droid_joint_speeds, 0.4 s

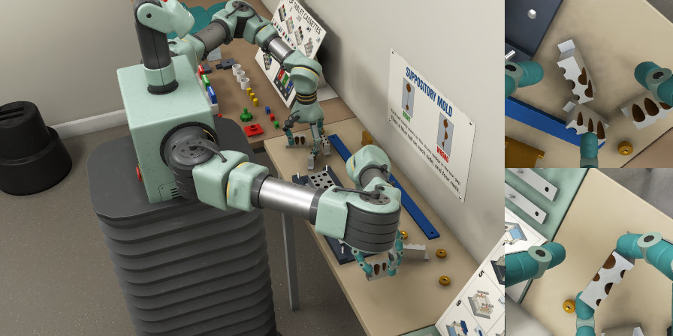R joints 91 51 -110 121 -148 120 122, 408 -338 124, 0 -42 -91, 0 91 -42, 53, tips 0 -30 144, 34 15 146, -34 15 146. L joints 90 48 -112 114 -123 84 -163, 436 240 84, -1 1 -100, -90 44 1, 84, tips 0 50 146, 44 -25 146, -43 -25 147. Torso joints 454. Base. Camera -49 -1193 1164, 16 78 -61, 96 -28 -10

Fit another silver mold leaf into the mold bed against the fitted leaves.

[0.00, 0.00, 0.00, 0.01, 0.00, 0.00, 0.00, 0.73, 0.000, 0.000, 0.000, 0.000, 0.000, 0.000, 0.000, 0.000, 0.000, -0.17, -0.01, 0.27, -0.24, 0.19, 0.19, 1.21, 0.40, 0.000, 0.000, 0.000, 0.000, 0.000, 0.000, 0.000, 0.000, 0.000, 0.000, 0.000, 0.000, 0.000]
